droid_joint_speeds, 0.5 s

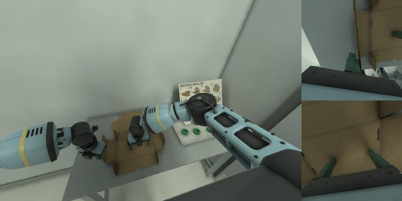R joints 96 10 -117 78 87 -61 71, 469 -37 15, 1 0 -100, 0 -100 0, 100. L joints 95 40 -105 105 78 -71 47, 433 181 73, 0 -1 -100, -36 -93 1, 0. Torso joints 490. Base. Head -15 37. Camera 132 -22 628, 77 -20 -61, -25 -97 0

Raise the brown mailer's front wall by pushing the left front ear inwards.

[0.00, 0.00, 0.00, 0.00, 0.00, 0.00, 0.00, 0.09, 0.00, 0.13, -0.08, 0.39, -0.16, 0.01, -0.42, 1.00, 0.000, 0.000, 0.000, 0.000, 0.00, 0.00]
